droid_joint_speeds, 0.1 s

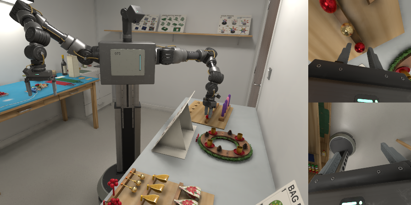R joints -13 129 5 133 -56 20 146, 344 -452 314, 0 0 -100, 0 -100 0, 110. L joints 87 111 -121 121 -60 -16 12, 156 583 67, 0 0 -100, 99 13 0, 44. Torso joints 835. Base. Camera 1397 -43 645, -92 16 -35, 16 99 3

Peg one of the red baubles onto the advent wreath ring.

[0.00, 0.00, 0.00, 0.00, 0.00, 0.00, 0.00, 0.00, 0.00, -0.06, -0.15, -0.05, 0.15, -0.04, -0.03, 0.60, 0.000, 0.000, 0.000, 0.00]
